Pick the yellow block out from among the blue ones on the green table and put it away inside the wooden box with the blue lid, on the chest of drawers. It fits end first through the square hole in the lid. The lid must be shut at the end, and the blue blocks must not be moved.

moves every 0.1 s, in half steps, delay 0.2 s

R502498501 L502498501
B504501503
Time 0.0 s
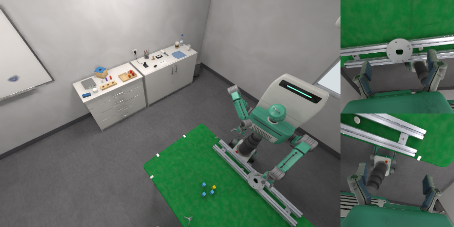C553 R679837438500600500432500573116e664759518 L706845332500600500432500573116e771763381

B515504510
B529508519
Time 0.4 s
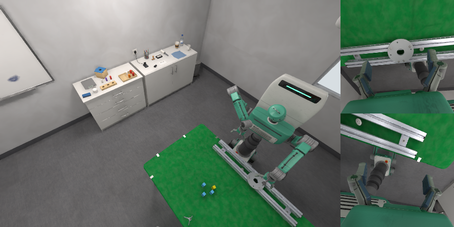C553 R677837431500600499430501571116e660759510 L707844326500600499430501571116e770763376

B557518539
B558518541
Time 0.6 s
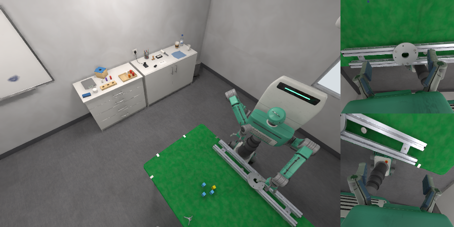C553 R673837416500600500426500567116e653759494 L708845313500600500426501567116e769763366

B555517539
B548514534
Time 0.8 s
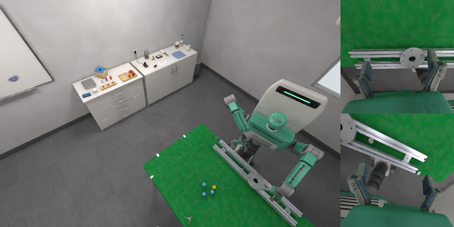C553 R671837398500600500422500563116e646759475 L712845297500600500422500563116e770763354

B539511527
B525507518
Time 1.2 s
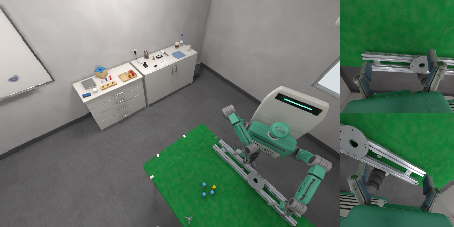C553 R669837374500600501417500556116e637759451 L718845277500600501417500556116e770762340

hold
hold
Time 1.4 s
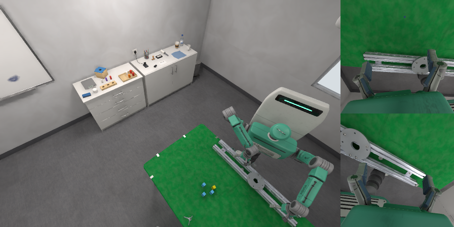C553 R669837374500600501417500556116e636759450 L719845277500600500417500556116e770762339

hold
hold
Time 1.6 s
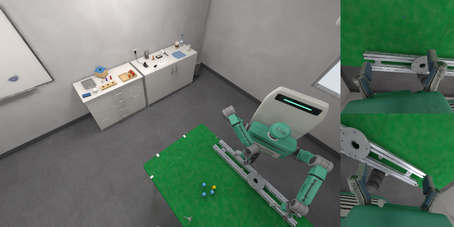C553 R669837375500600500417500556116e636759450 L718845278500600500417500556116e770762340

L504496501
hold
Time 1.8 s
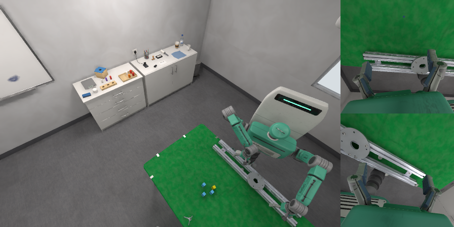C553 R668837375500600500417500556116e636759450 L718845277500600500417500556116e770763339

hold
hold
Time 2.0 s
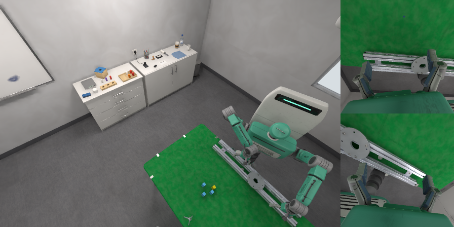C553 R669837375500600500417500556116e637759450 L718845277500600500417500556116e770763339

R480516484500508500491
R458536463500516500479
R441552449500522500500
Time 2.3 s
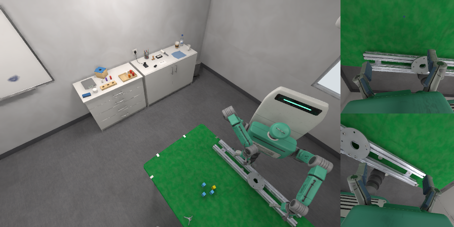C553 R667838374500600500418500558116e636760449 L719845278500600500417500556116e770763339

R436556446500524500467e482532449
R433558446499524502500e480536445
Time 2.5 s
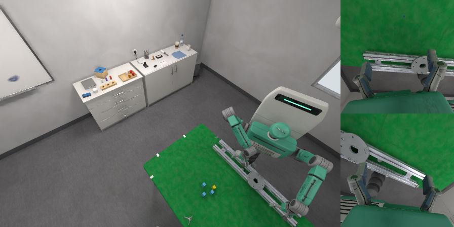C553 R663842370501600501422500562116e635762444 L718845278500600500417500556116e770763339

R433558446499524502479e483538445
R433556443499526502500e486540445
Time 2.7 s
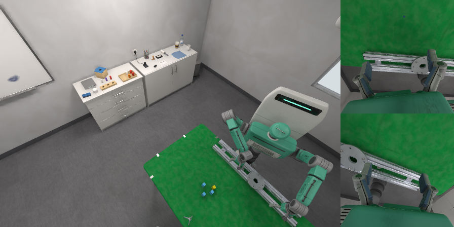C553 R655849364501600501428500569083e633766439 L718845277500600500417500556116e770763339

R433558443499526502487
R433558443499524502500
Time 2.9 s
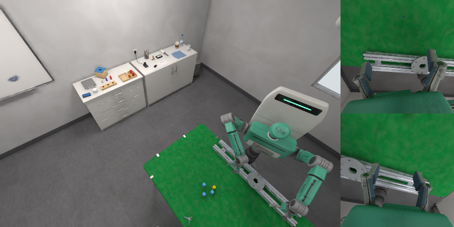C553 R648855358501600501434500575071e631770433 L718845277500600500417500556116e770763339

R433558443497524500487
R434560444497526500500e487560443
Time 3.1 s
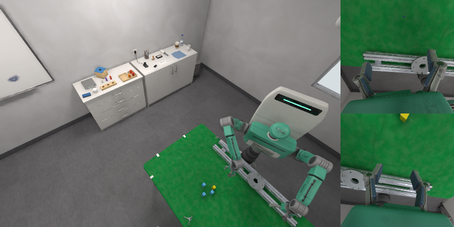C553 R640862352501600501441499581058e630774427 L718845277500600500417500556116e770763340

R435562447499526502497e487566443
R439568451499524502500e491570441
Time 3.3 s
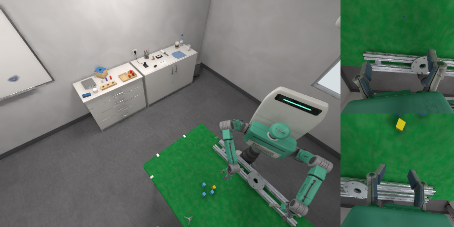C553 R633868346501600501449500586046e629780422 L718845277500600500417500556116e770762340

R445570453497520503500e494572444
R455568461497516503500
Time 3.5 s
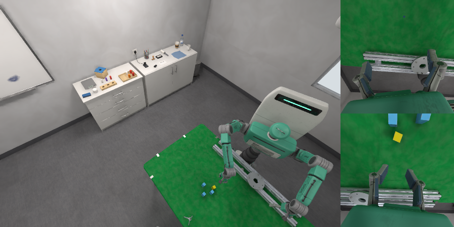C553 R626875340501600501457499590044e628787416 L718845277500600500417500556116e770762340

R464556468499514502500
R481532482
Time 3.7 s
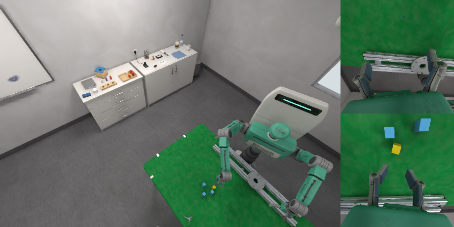C553 R619885334500600501464499593044e627794411 L718845277500600500417500556116e770762340

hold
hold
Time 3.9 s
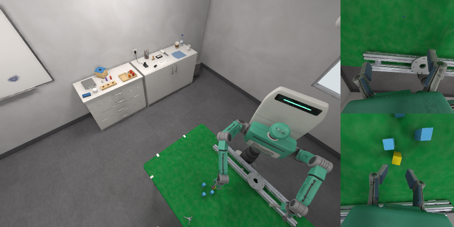C553 R616890332500600501468499595044e628798408 L718845277500600500417500556116e771762340

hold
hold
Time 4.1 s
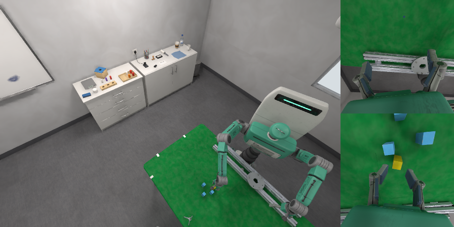C553 R616889332500600501468499595044e628798408 L718845277500600500417500556116e771762340

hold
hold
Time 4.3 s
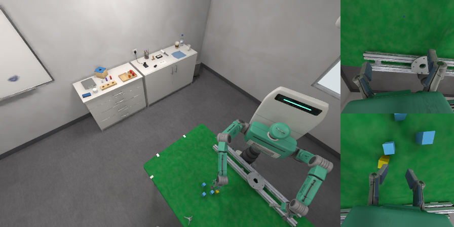C553 R617889332500600500468500595044e628798408 L718845277500600500417500556116e771762340

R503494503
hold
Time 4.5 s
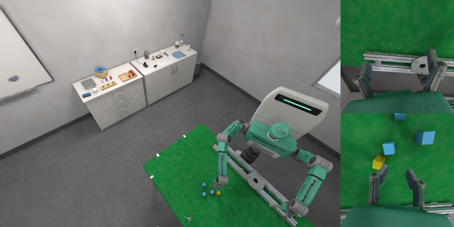C553 R617889332500600500468500595044e628798408 L718845277500600500417500556116e771762340

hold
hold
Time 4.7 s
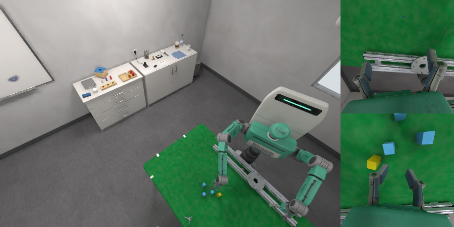C553 R617889332500600500468500595044e628797408 L718845277500600500417500556116e771762340

R520498475498504499505
R537500448497508500500
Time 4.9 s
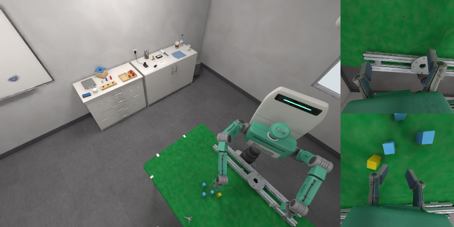C553 R617889332500600500468500595044e628798408 L718845277500600500417500556116e771762340

R550506432499512502500
R549512434500512500500
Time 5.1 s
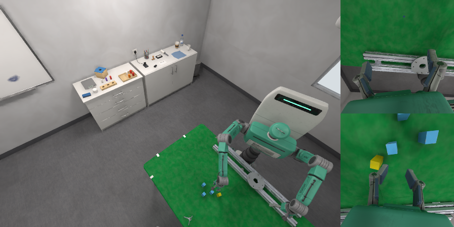C553 R621890325500600500471501596045e631799404 L718845278500600500417500556116e771762340

R536526452
R520540475499502502500
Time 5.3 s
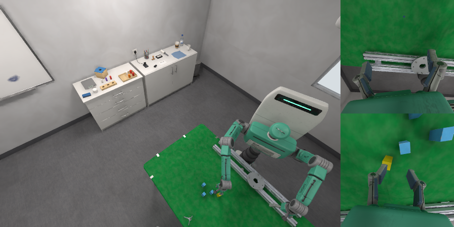C553 R625891319500600500475500597049e636803398 L718845277500600500417500556116e771762340

R506548492499502502500e504548483
R500544500
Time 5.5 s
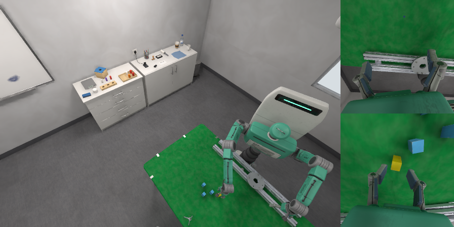C553 R627895316500600500476500597049e638808394 L719845277500600500417500556116e771762340

R499526504
hold
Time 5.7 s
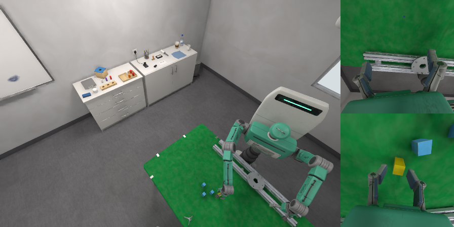C553 R627901316500600500477500597049e638812394 L718845277500600500417500556116e771762340

R500496503
R500496503500500500460
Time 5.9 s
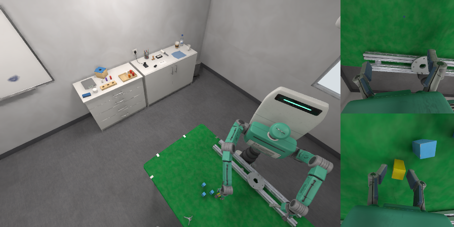C553 R627902316500600500476500597049e638812393 L718845277500600500417500556116e771762340

R500498503500500500460
R502498501500500500460
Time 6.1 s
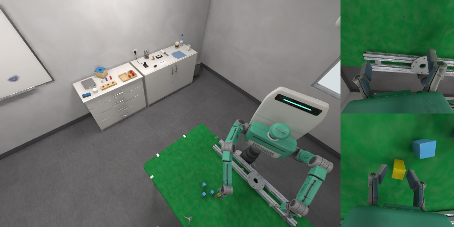C553 R627902316500600500476500597049e638812393 L718845277500600500417500556116e771762340

hold
hold
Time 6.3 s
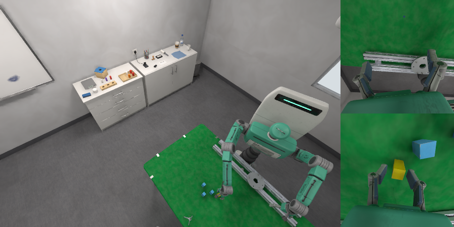C553 R627902316500600500476500597049e638812393 L718845277500600500417500556116e771762340

R502496504499500502464
hold
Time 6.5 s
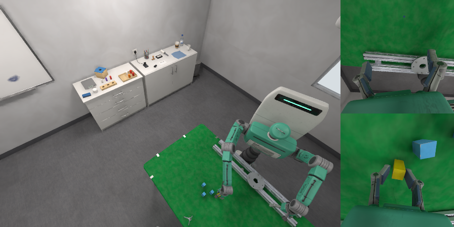C553 R627902316500600500476500597026e638812393 L718845277500600500417500556116e771762340

hold
R502496501
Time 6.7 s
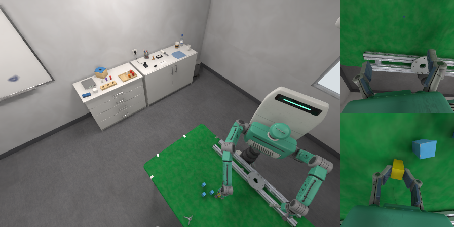C553 R627902316499600500476500597026e638812394 L718845277500600500417500556116e771762340

hold
hold
hold
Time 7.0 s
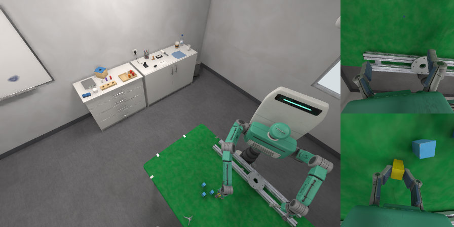C553 R627902316499600500476500597026e638812393 L718845277500600500417500556116e771762340

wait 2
R500460503
R500422503
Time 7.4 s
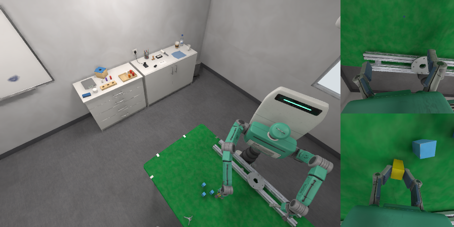C553 R627902316499600500476500597026e638812393 L718845277500600500417500556116e771762340

R499394504
R500390510501500498500
